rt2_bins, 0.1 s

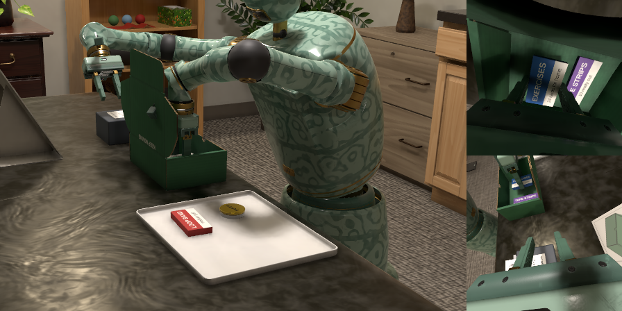R 587 -314 823, 0 70 -71, 100 0 0, 40. L 516 13 721, 1 0 -100, 0 -100 0, 57. Base. Camera 1227 1575 1294, -46 -83 -31, -88 48 3

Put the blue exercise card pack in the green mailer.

0 128 128 128 128 128 128 162 128 128 122 128 128 128 135 128 128 128
